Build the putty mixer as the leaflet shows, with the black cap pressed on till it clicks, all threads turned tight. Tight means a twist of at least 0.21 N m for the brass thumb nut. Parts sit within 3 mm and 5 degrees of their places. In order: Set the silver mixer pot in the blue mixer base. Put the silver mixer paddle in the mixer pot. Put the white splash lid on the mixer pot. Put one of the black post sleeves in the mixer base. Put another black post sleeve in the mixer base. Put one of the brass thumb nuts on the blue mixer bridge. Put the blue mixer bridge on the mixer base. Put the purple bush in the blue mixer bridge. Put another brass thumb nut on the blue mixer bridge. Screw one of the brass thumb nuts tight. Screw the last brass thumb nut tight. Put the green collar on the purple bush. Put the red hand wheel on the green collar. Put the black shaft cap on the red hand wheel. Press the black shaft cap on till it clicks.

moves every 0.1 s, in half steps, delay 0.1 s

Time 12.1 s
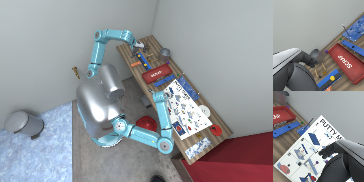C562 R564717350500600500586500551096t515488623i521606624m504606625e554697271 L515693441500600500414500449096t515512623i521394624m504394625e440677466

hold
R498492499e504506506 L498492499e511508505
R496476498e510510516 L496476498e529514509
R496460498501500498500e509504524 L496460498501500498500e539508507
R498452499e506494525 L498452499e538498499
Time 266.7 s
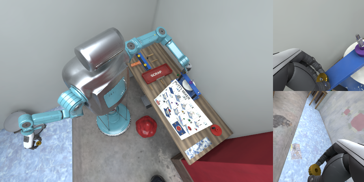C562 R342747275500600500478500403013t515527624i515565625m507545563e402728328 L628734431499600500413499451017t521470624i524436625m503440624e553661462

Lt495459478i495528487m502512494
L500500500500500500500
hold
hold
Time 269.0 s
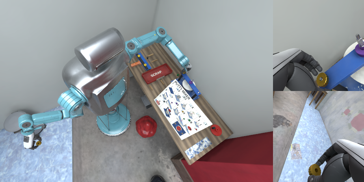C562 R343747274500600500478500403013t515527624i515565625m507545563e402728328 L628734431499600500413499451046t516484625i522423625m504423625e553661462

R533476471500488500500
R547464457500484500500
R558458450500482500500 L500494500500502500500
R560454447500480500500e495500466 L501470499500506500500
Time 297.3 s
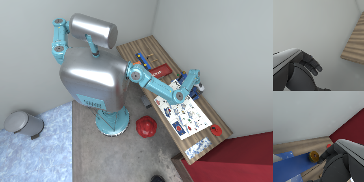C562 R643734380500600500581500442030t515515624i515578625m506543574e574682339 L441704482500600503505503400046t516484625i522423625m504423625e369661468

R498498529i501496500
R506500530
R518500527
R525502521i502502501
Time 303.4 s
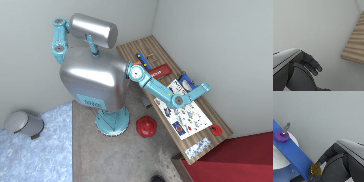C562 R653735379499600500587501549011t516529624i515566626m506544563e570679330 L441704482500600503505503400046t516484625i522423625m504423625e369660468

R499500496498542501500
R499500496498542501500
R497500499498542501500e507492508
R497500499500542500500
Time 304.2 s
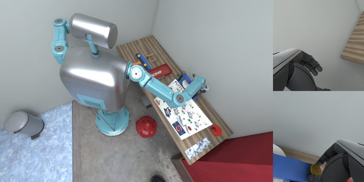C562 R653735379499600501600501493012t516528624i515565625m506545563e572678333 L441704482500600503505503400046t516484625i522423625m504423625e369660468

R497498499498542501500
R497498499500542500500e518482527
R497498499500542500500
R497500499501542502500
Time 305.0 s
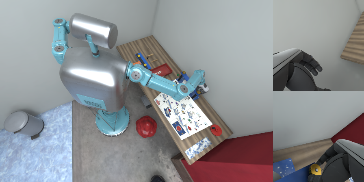C562 R653735379499600500579501439012t516528624i515565625m506545563e579671346 L441704482500600503505503400046t516484625i522423625m504423625e369660468

hold
hold
R498498501501502502500t500521493i505475491
Rt500508498i502490498
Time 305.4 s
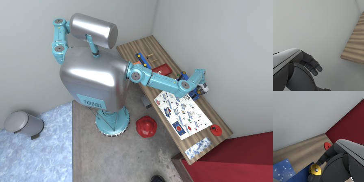C562 R652735379499600501572501431012t516528624i515565625m506545563e581669349 L441704482500600503505503400046t516484625i522423625m504423625e369660468

Rt500499500i499500500
Rt500499500i497501500
R500500500t500498500i498501500
Rt500498500i500501500
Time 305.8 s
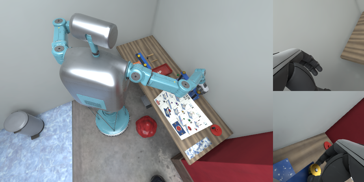C562 R652735379499600501571502430015t516526624i515568626m506545563e581669349 L441704482500600503505503400046t516484625i522423625m504423625e369660468

Rt500495500i500504499m500500501
Rt500490500i501510499m500499505
Ri500510499m500500506
Ri500506500m500500506
Rm500500506
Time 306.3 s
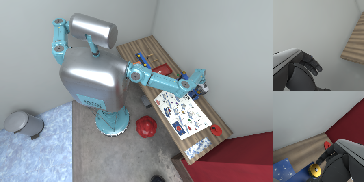C562 R652735379498600501571502430027t516518624i515576625m506544567e581669349 L441704482500600503505503400046t516484625i522423625m504423625e369660468

Rm500499505
Rt499500500m500499504
Rm500500502
hold
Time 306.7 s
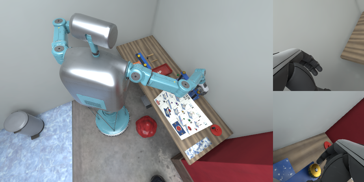C562 R652735379498600501571502430030t515516624i515578625m506543574e581669349 L441704482500600503505503400046t516484625i522423625m504423625e369660468

hold
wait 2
R492498507499500498500
R483498512497500497500
R477500508
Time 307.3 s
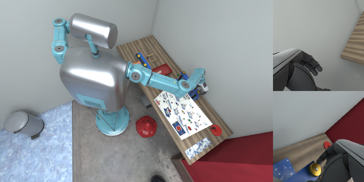C562 R651734380499600500572501430030t515516624i515578625m506544574e581669349 L441704482500600503505503400046t516484625i522423625m504423625e369660468

R474500499
R473500497i500498500
R475498503i500497500
R478498510
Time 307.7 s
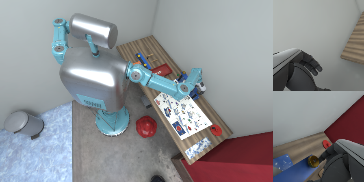C562 R646734380500600499571500430031t515516624i515580626m506544574e579672345 L441704482500600503505503400046t516484625i522423625m504423625e369660468

R481500518i500496500e499496498
R488500521i501496500e505488509
R494500525e507484514
R502500529e510478522
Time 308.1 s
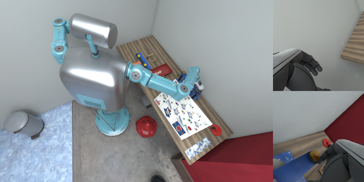C562 R643734383500600499571500430031t515516624i514579626m506544574e579672345 L441704482500600503505503400046t516484625i522423625m504423625e369660468

R511500530502498499500i502496499e512472528
R520502525e514470533
R526502514i502501500e511472530
R529500502i501504501e509482526
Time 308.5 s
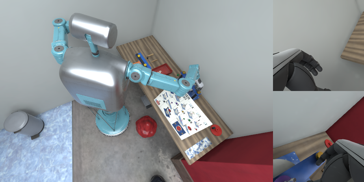C562 R644734388500600500571500430027t515516624i515572624m506544574e581667350 L440704482500600503505503400046t516484625i522423625m504423625e369660468

R528498494i500506501e504490516
R525500487i500508501e504498511
R522502479i499510501e501498502
R518504472i499512501e501492496
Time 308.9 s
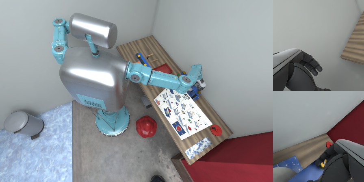C562 R649734388500600500572500430025t515516624i517569624m506544574e582664354 L440704482500600503505503400046t516484625i522423625m504423625e369660468

R510504469i498515501e500490489
R501506468i497519502e494514479
R497504461i497523502e489540468
R505504454i496526501e488536472
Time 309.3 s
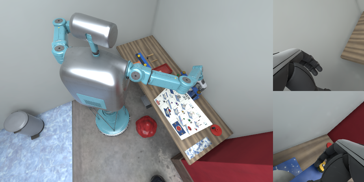C562 R650734387501600502573501432023t515516624i518565624m506544574e582664352 L440705483500600503505503400046t516484625i522423625m504423625e369660468

R513506448496500501500i496529501e491524480
R511510460496474501500i495531500e480546462
R507510472496446501500i495532499e466560440
R504512475498428501500i494528497
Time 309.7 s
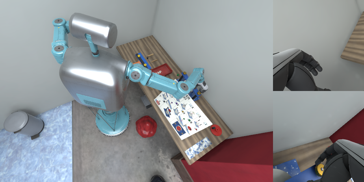C562 R651734381500600500581500442033t515516624i516585626m506544574e580671347 L440705482500600503505503400046t516484625i522423625m504423625e369660468

R502500493501410497500i499493500
R499498498501398497500i501483502
R499498498501398497500i502482502
R501500497502404499500
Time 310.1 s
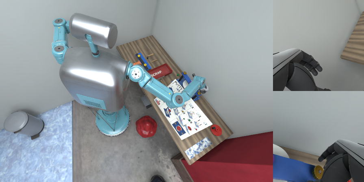C562 R652734379500600501600500503033t515516624i514584625m506544574e571680333 L440704482500600503505503400046t516484625i522423625m504423625e370660468

R501500497502412499500i501496500
R502500499502416499500
R500500500502420499500
R501498502502444499500
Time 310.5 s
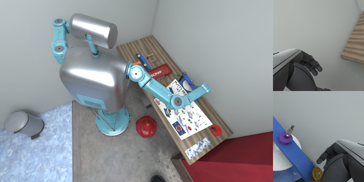C562 R652735379499600502579499561030t515516624i515578626m506544574e570680330 L440704482500600503505503400046t516484625i522423625m504423625e369660468

R499500503502474499500
hold
hold
R500500500
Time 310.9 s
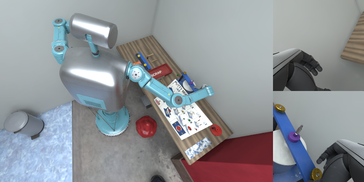C562 R652734379499600503567498574030t515516624i515578626m506544574e571681333 L441704482500600503505503400046t516484625i522423625m504423625e369660468

R501500497
R500500494
R498500490
R499500485
R500500487
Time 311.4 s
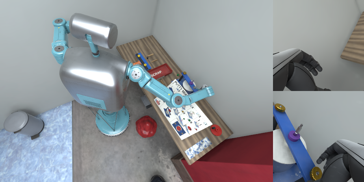C562 R652734378499600503567498574030t515516624i515578626m506544574e571681333 L441704482500600503505503400046t516484625i522423625m504423625e369660468

hold
hold
hold
Rt500504501i500495500
R499500498
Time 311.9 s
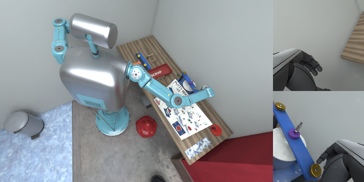C562 R652734376499600503567498574030t515516624i515578626m506544574e571681332 L441704482500600503505503400046t516484625i522423625m504423625e369660468

Ri500495500
Rt500505500i500494500
Rt500505500i500494500
Rt500505500i500494500
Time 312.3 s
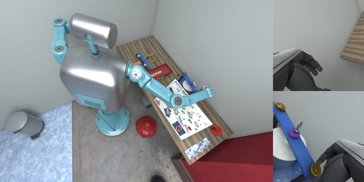C562 R652734376499600503567498574021t515521625i515571626m506544574e571681332 L441704482500600503505503400046t516484625i522423625m504423625e369660468

Rt500505500i500499500
R500502500t500506500
Rt500506499
Rt500506500
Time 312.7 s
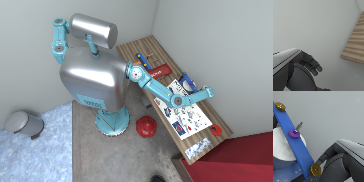C562 R652735376499600503567498574014t515528625i515570626m506544574e571681332 L441704482500600503505503400046t516484625i522423625m504423625e369660468

Rt500505500
Rt501504499i501494499
Rt502517494i503479494m500500498
Rt503530487i505466487m500500497
Rt504535483i506463483m500500497
Rt504536483i506463483m500500497
Rm500500497
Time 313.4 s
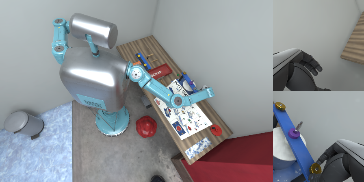C562 R652735376499600503567498574009t515532624i515568625m506544571e571681332 L441704482500600503505503400046t516484625i522423625m504423625e369660468

Rm500500497
Rm500500497
hold
Rm500500497
hold
Rm500500497
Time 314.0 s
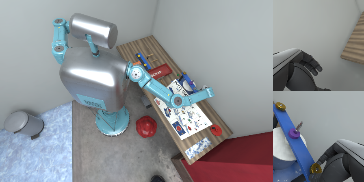C562 R652735376499600503567498574009t515532624i515568625m506544566e571681332 L441704482500600503505503400046t516484625i522423625m504423625e369660468

hold
hold
R500498500500508500500m500501499
R500498500500516500500e495494487
R502498499500522500500
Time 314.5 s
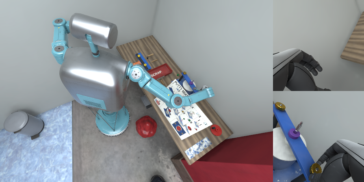C562 R652735376499600503568498573009t514532624i515568625m506544563e571681332 L441704482500600503505503400046t516484625i522423625m504423625e369660468

R502498499500522500500
R502498499500522500500
R502498499500520500500
Rt509536482
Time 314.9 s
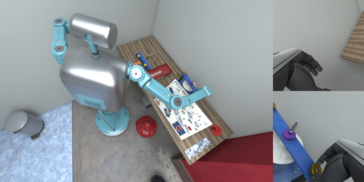C562 R652735377499600503578499562009t511532624i515567625m506545563e569680329 L440704482500600503505503400046t516484625i522423625m504423625e369660468

R503498497499506498500
hold
hold
R503498497500508500500t511536482
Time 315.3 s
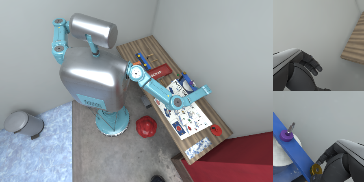C562 R652735377500600503581498558009t511532624i516567625m506545563e569680329 L441704482500600503505503400046t516484625i522423625m504423625e369660468

R503498497500516500500
R503498497500520500500
R503498497500518500500
R503498497500512500500t513537482
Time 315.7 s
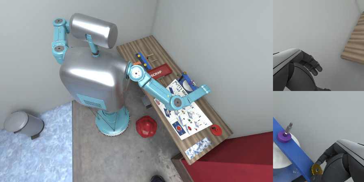C562 R652735377500600503586499551009t510531624i516566625m506545563e569680328 L441704482500600503505503400046t516484625i522423625m504423625e369660468

hold
R502498495498504501500
Rt515537482i505466484
hold
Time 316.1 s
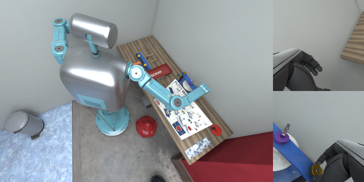C562 R652735377500600503588499547009t509531624i517566625m506545563e569680328 L441704482500600503505503400046t516484625i522423625m504423625e369660468

Rt516537482
R500500500500500500500
hold
Rt517538481
hold
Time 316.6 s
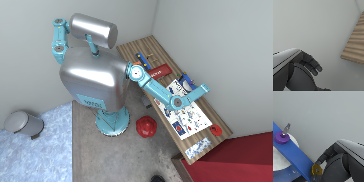C562 R652735377500600503588499548009t509531624i517566625m506545563e569680328 L441704482500600503505503400046t516484625i522423625m504423625e369660468

Rt511524491i502478492
Rt502504499i500496499
Rt500499500i500501500
Rt500499500i500501500
Rt501499500i500502500
Rt501498500i500502500
Rt503490500i500507500m500499503
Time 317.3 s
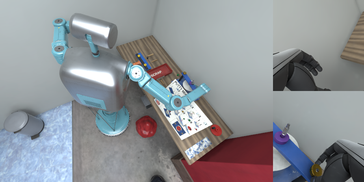C562 R652735377499600503588499547013t509529624i517569626m506545563e569680328 L441704482500600503505503400046t516484625i522423625m504423625e369660468

Rt505486500i499512500m500499507
Rt505490501i499508500m500498507
Rt503496500i499502499m500500506
Ri499497500m500500505
